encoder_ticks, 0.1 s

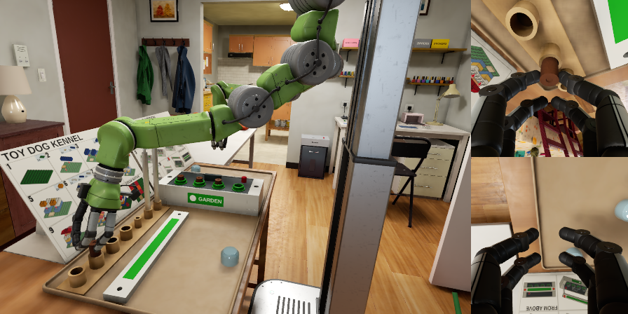R joints 12 -23 68 48 143 112 42, 458 -274 127, 0 0 -100, 0 100 0, 24, tips 18 -20 146, 18 20 147, -18 20 147, -18 -20 146. L joints 27 4 37 42 8 -76 -33, 528 488 78, 20 34 -92, -86 51 0, 18, tips 19 17 147, 18 -18 146, -18 -9 144, -18 10 144. Torso joints 827. Base. Camera 82 923 453, 23 -93 -29, -97 -25 3
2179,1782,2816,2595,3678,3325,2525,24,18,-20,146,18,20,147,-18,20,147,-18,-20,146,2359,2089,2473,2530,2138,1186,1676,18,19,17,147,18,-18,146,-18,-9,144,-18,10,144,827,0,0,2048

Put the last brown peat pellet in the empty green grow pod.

2180,1782,2816,2595,3678,3325,2525,24,18,-19,147,18,19,147,-18,20,147,-18,-19,146,2360,2083,2481,2535,2142,1177,1677,3,19,7,142,18,-3,141,-18,-5,142,-18,6,142,827,0,0,2048
